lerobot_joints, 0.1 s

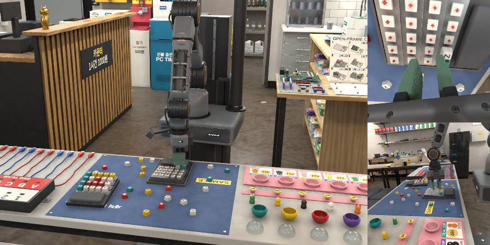R joints -7 29 130 0 21 75, 393 44 62, 0 0 -100, -93 -38 0, 23. Torso joints 462. Base. Camera 1700 434 651, -91 -26 -31, -28 96 0
{"j1.pos": -7.5, "j2.pos": 28.6, "j3.pos": 130.5, "j4.pos": 0.0, "j5.pos": 21.0, "j6.pos": 75.4, "grip.pos": 25, "t1.pos": 461.6, "forward.pos": 0.0, "left.pos": 0.0, "turn_left.pos": 0.0}

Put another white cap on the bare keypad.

{"j1.pos": -11.8, "j2.pos": 30.8, "j3.pos": 125.6, "j4.pos": 0.0, "j5.pos": 23.5, "j6.pos": 53.6, "grip.pos": 28, "t1.pos": 462.0, "forward.pos": 0.1, "left.pos": 0.0, "turn_left.pos": 0.0}
